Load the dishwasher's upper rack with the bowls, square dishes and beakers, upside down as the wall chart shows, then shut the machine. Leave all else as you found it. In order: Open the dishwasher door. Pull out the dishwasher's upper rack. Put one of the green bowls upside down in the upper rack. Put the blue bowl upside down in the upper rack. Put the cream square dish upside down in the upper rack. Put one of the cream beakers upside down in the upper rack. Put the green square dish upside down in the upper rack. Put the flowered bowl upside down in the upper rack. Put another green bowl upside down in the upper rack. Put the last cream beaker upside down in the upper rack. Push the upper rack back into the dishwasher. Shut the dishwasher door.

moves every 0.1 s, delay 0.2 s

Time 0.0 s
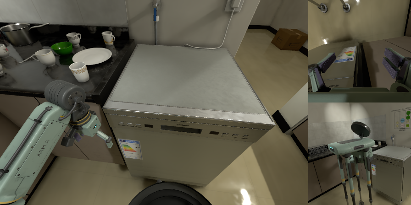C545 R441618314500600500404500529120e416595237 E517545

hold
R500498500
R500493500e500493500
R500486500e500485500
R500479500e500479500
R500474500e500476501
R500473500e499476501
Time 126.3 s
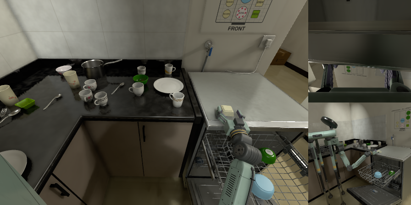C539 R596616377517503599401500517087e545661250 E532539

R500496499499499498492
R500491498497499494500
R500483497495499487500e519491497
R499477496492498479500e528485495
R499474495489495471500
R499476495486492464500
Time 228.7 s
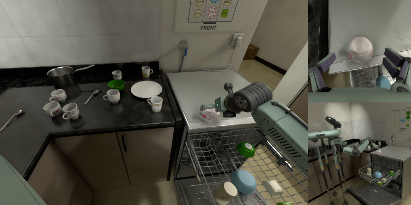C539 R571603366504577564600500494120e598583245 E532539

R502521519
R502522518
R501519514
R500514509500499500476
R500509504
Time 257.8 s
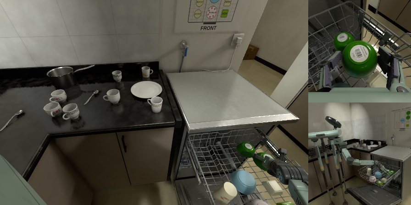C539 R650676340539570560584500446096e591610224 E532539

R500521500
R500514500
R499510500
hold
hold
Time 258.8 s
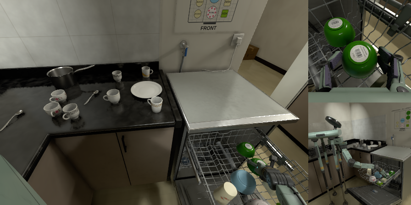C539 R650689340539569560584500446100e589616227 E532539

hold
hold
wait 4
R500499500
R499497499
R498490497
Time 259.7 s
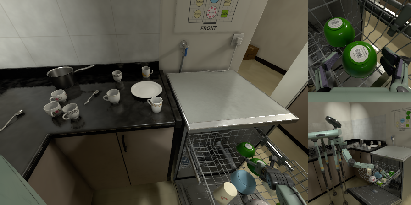C539 R650688340539569560584500446110e589615227 E532539

R498483496
R497473496
R497466495
R499458497
R501453499
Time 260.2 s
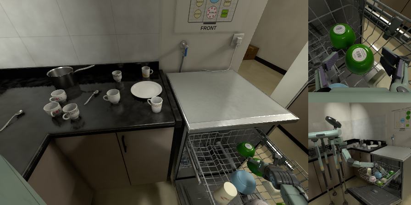C539 R649677338539569560584500446110e590610221 E532539

R499450503
R494450505500499500490
R486450507
R478455508500498500500
R471458510501497500500
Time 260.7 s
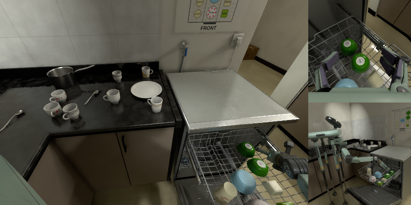C539 R646651340539569561584500446104e593595218 E532539

R466458511501496500500
R463460510501496500500
R461459510501496499500
R461461510501496499500
R460462510501495500500
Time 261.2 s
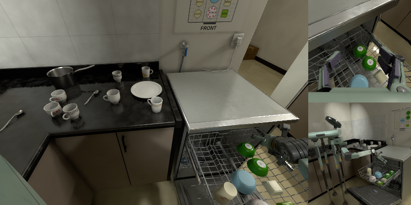C539 R626627345536568564588499452100e594585216 E532539

R459464508500495500500
R457465508501495500500
R455466508501495500500
R455468507501495500500
R453471507501494500500
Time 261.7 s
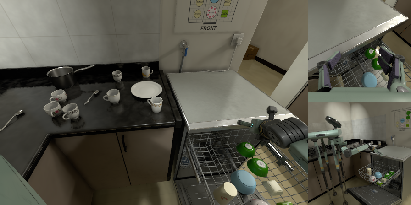C539 R606610349531567568591500459100e595575218 E532539

R452474508501494499500
R450477509502493500500
R449481509502493500500
R447485511502492500500e502487520
R447489513501492499500
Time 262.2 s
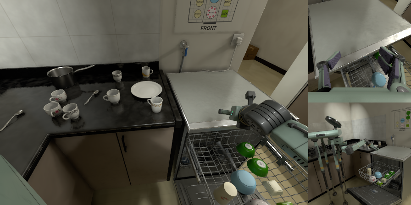C539 R577595354523564573595500470100e596568224 E532539

R446493515502492500500
R446497516502492500500
R447499518502491500500
R446501521502491500500
R449502522502491500500
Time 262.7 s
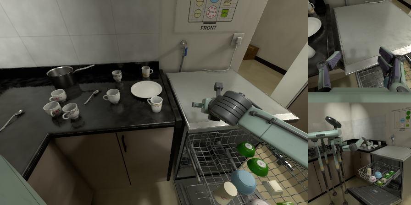C539 R551592361513562577599499484100e597562242 E532539

R449501521502491500500
R453499520502492500500
R460498517502494500500e492496536
R470498513502495501500e492496526
R479498508
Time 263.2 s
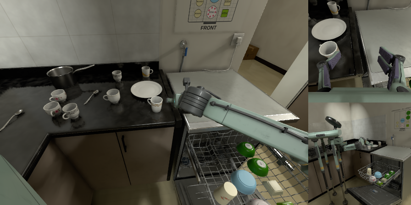C539 R526593372502560580600499497100e594561265 E532539

R491499504
R497500501500499500500
hold
hold
B501501501
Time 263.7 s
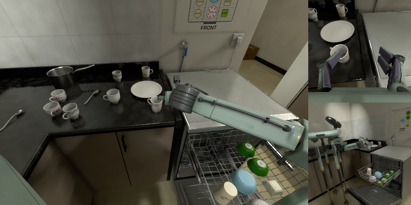C539 R520592374500559581600500501100e592560270 E532539

B506506507
B515516517
B523525526
B526529530
B523525527
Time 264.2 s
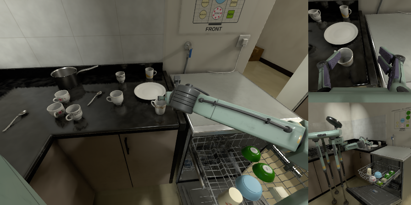C539 R520592374499559581600500501100e592560270 E532539

B515516518
B508508510
B512507511
B524513522
B536520532
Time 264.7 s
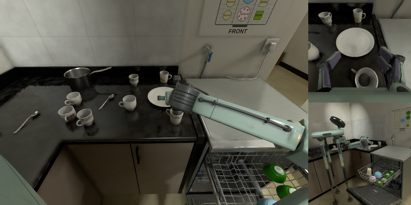C539 R520591375500558581600500501100e592560268 E532539

B538522534
B530518528
B517510516
B510505509
B518506515
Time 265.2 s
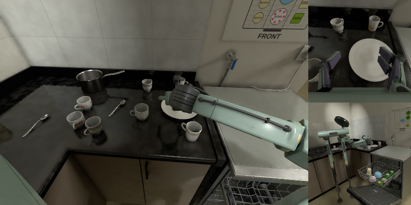C539 R520592374500559581600500501100e592560269 E532539

B531510527
B541514535
B540514533
B530510524
hold
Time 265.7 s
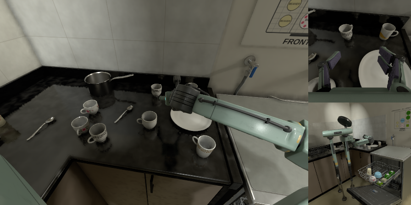C539 R520592374499559581600500501100e592560266 E532539

hold
hold
hold
hold
hold
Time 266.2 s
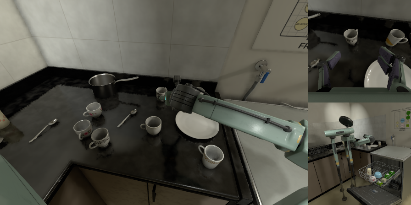C539 R520592374499559581600500501100e592560269 E532539

R499499500500500500486
R493500501500498500500
R485500502501496500500
R472499503501494500500
R461498504502491500500
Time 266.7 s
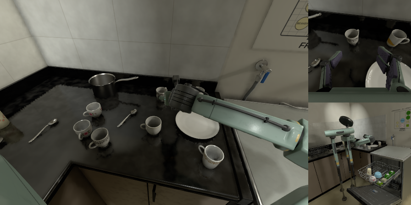C539 R517592375497558581600500503086e592560271 E532539

R453497505502489500500
R447497505503487501500
R443497504503486501500
R444497502502487501500
R444497501502487501500
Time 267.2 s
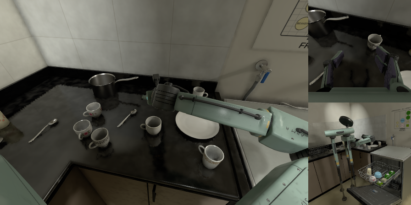C539 R489591377479555581597500526086e585561287 E532539

R442497500503487501500
R444497500503488501500
R444497499502488502500
R443497498502488502500
R444498498502488502500
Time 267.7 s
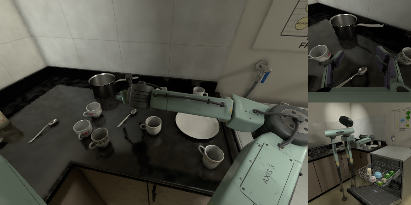C539 R462589378461551577589500545086e572561304 E532539

R445497497502488501500
R444497497502489501500
R444497496502489502500
R443498495502489502500
R444498495502489502500
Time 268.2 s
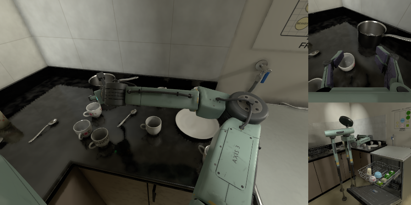C539 R429588376443548567577501564086e555562318 E532539

R444497494502490502500
R446497493502491501500
R446498491501491501500
R444498490501490502500
R445498490501491502500
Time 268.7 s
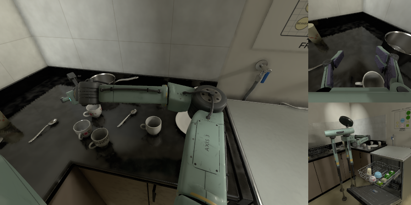C539 R402587373433545558566500576086e533563328 E532539

R446498488502491502500e459499507
R446498486501491502500e458499505
R447497486501492502500
R447497485501492502500
R448498483501492502500
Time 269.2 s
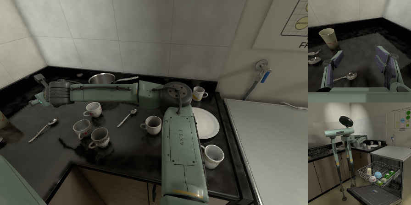C539 R373585366422542547552500585086e511563332 E532539

R448498481501492502500
R449498480501492502500
R449498479501492501500
R455498480501493501500
R461498482501494502500
